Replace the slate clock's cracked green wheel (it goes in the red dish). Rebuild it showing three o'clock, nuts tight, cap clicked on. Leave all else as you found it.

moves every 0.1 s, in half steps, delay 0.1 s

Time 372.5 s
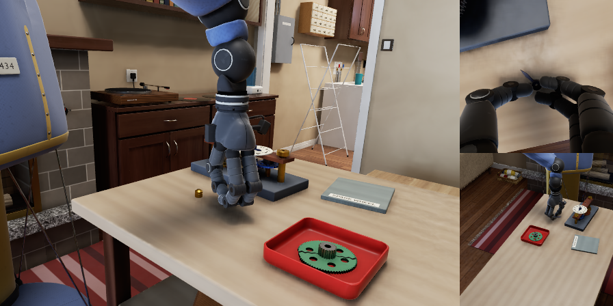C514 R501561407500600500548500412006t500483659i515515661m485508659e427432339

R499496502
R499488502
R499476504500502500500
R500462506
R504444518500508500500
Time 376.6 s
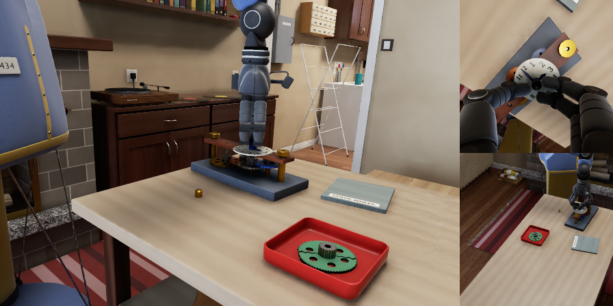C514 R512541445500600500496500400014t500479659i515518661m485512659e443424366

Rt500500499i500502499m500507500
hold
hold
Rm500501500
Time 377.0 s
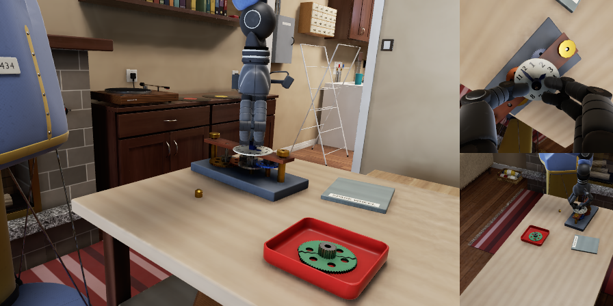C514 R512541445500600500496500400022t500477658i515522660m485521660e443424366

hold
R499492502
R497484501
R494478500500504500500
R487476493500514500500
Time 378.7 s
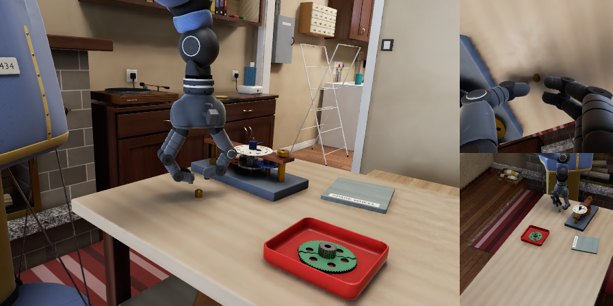C514 R484556422500600500407500463022t500477658i515522660m485521660e428434338

hold
hold
R502510501
R504522501
R503528503
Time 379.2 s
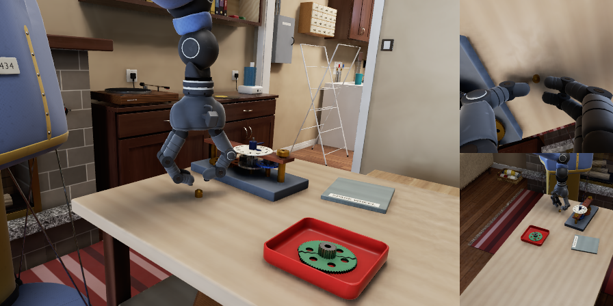C514 R484557422500600500407500463022t500477658i515522660m485521660e428435338

R501528503
R499524502
R497516501500500500500
R497508501
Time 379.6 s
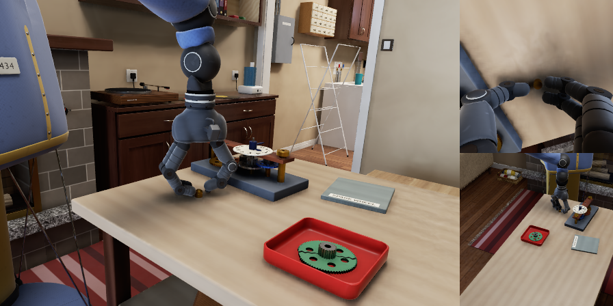C514 R485563422500600500407500463022t500477658i515522660m485521660e430439338

hold
hold
hold
Rt500505500i500495500m500495500
hold
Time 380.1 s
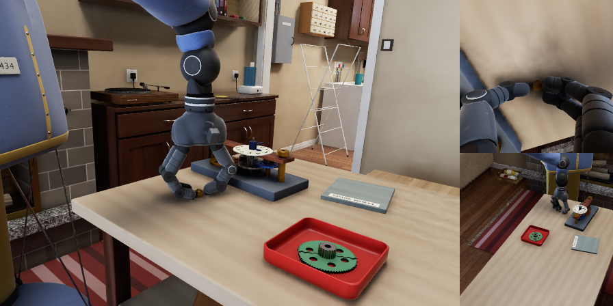C514 R485564422500600500407500463022t500477658i515522660m485521660e430440338

Ri500495500m500495500
Rt500503500i500495500m500495500
Rt500503500i500495500m500495500
Rt500503500i500495500m500495500
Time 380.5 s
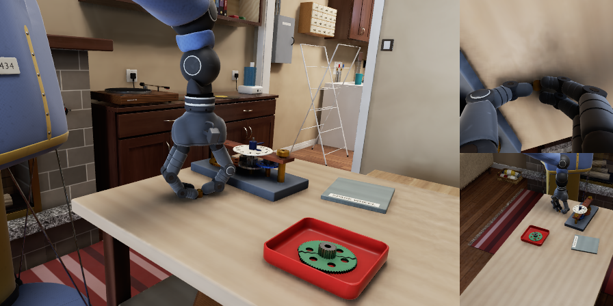C514 R485564422500600500407500463010t500483658i515516660m485515660e430439338

Rt500498500i500501500m500495500
Rm500495500
Rt500500499i500499499m500498500
Rt500503499i500497499m500500499
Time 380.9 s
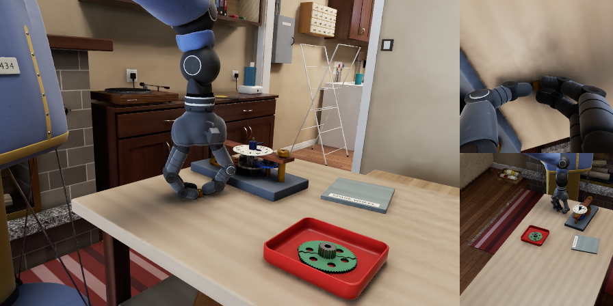C514 R485564422500600500407500463008t500481659i515516660m485509660e430439338

Rt500504499i500496499m500500499
hold
Ri500496499
hold
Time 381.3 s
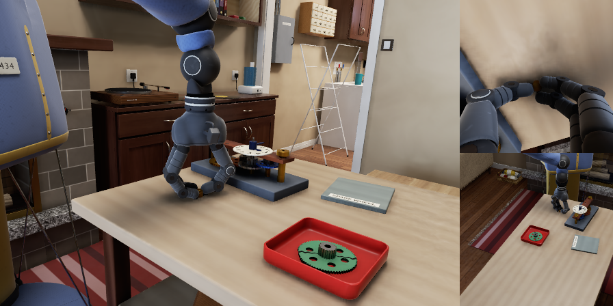C514 R485564422500600500407500463006t500484658i515515660m485509659e430439338

R499496504t500503499
R499490504i500496498
R499480502m500499500
R497470501
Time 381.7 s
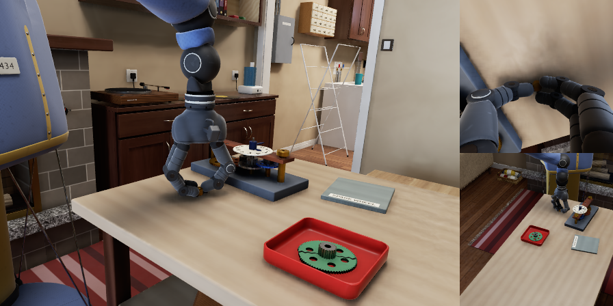C514 R485562423500600500407500463005t500484658i515514661m485509659e430439338

R501460504500496500500i500495498e487472502
R506452508500488500500e488464509
R519446517500468500500
R535444532497440501500
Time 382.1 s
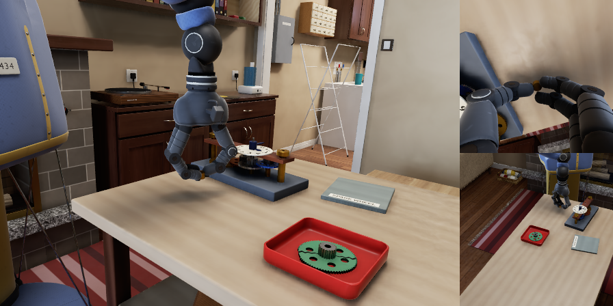C514 R486552424500600500410500456005t500484658i515514661m485508659e428433339

R550444543497420501500
R555450549500412500500e521452560
R554454547500410500500e518452562
R554460547499408497500e520458564
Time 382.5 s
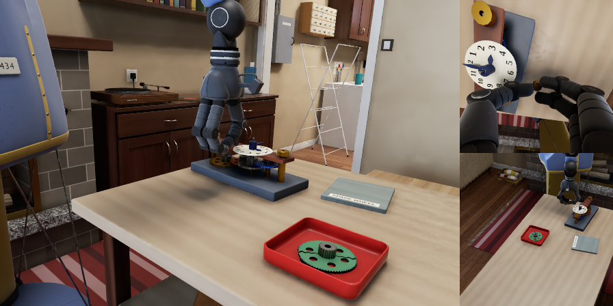C514 R497541433499600500452500412005t500484658i515514661m485508659e432424350

R554466545501410498500e518462562
R550472543500416500500
R540484536501430498500
R529496527501450498500
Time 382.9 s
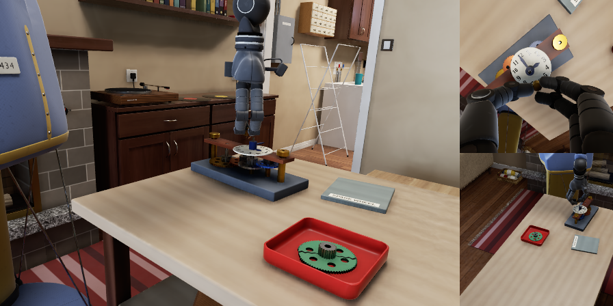C514 R509534442499600500516500401005t500484658i515514661m485508659e437415365

R516504516501470498500
hold
R499502502498498499500
hold
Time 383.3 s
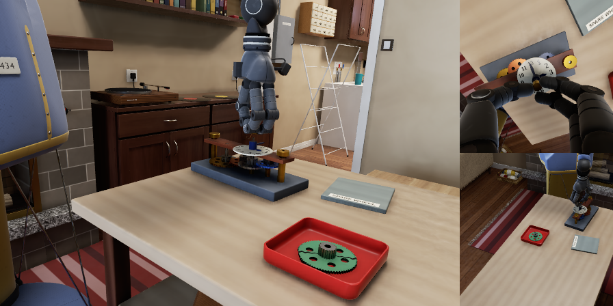C514 R513534444500600500535500406005t500484658i515514661m485508659e439414369

hold
R496506505
R494510506
R494512504
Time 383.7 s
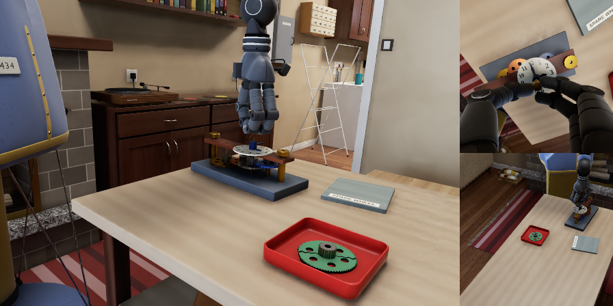C514 R513534445500600500535500406005t500484658i515514661m485508659e439414370

R497512503
R497512501
R497510501
R497512501
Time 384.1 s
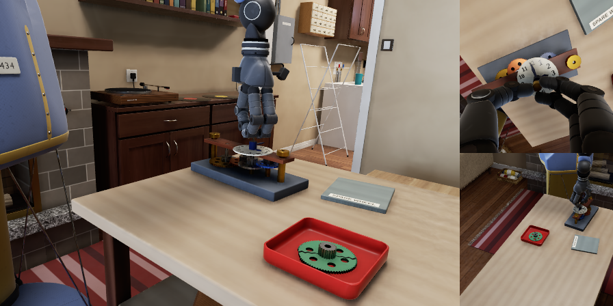C514 R512536445500600500535500406004t500484658i515514661m485508659e440415370

R497514501
hold
hold
hold
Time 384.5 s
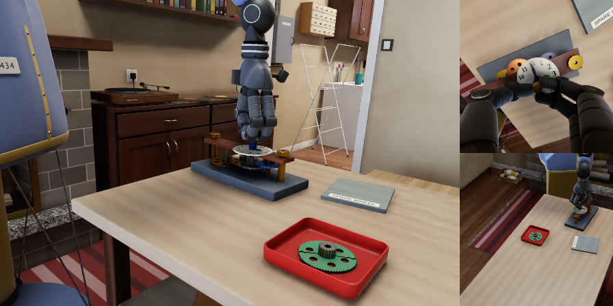C514 R512538445500600500535500406004t500484658i515513660m485508659e440416370

R499500502
R499494502
R497486501
R497480501
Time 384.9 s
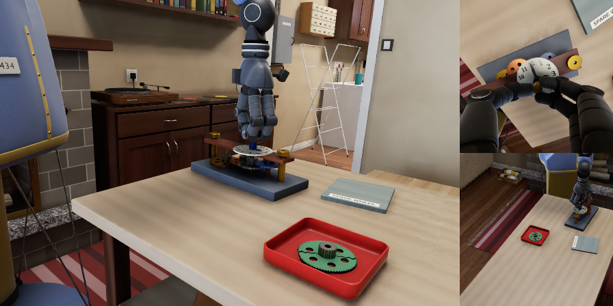C514 R512537445500600500535500406004t500484658i515513660m485508659e440416370

R500482500
R503490499
hold
R499500502
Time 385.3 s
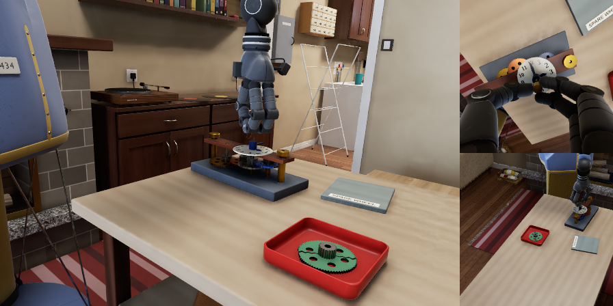C514 R513534444500600500535500406004t500484658i515513661m485508659e439414370

hold
hold
R499502504
R501504504
R501506504
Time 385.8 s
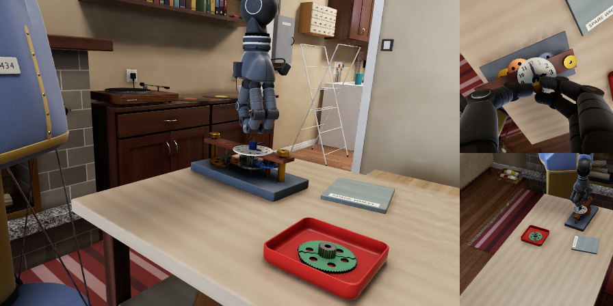C514 R513534445500600500535500406004t500484658i515513661m485508659e439414370

R501508504
R499510504t500502500i500495497
R497510503
R497512501
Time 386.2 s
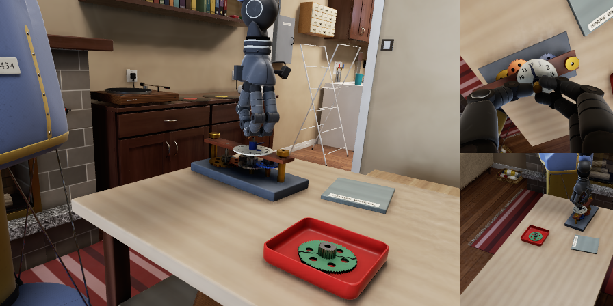C514 R513536445500600500535500406004t500484659i515513660m485508659e440415371

R499512502
R499510502
R499508502
R497506501
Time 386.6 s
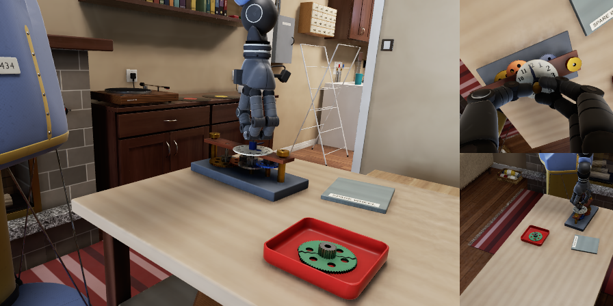C514 R513538445500600500535500406004t500484659i515513660m485508659e441416370

hold
Ri500497499
hold
Rt500502499i500498499
Rt500501500i500499500
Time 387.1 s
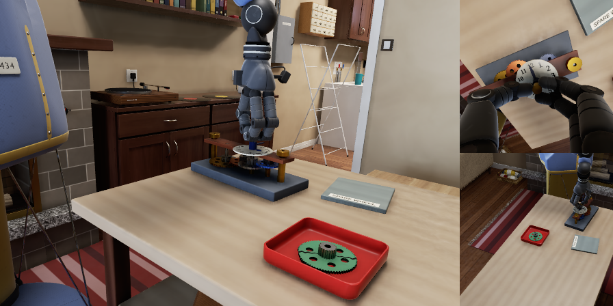C514 R513538445500600500535500406004t500484659i515513659m485508659e441416370

Rt500499500i500501500m500501500
Rt500497500i500502500m500503500
Rt500496500i500503500m500504500
Rt500496500i500504500m500505500
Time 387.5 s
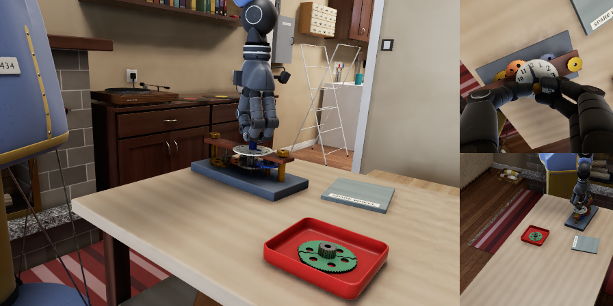C514 R513538445500600500535500406007t500483659i515514660m485509659e441416370

Rt500495500i500506500m500510501
Ri500505500m500509501
hold
Rm500503500
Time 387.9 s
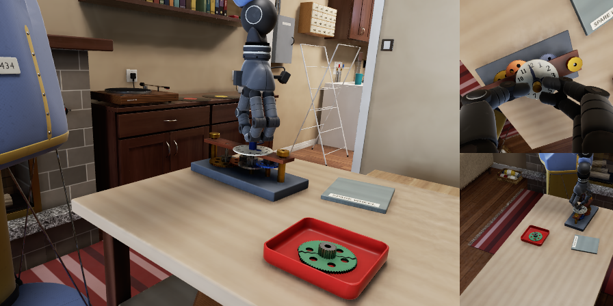C514 R513538445500600500535500406019t500477659i515520660m485518660e441416370

hold
Rm500501500
hold
R499492504
R499484502e491486501
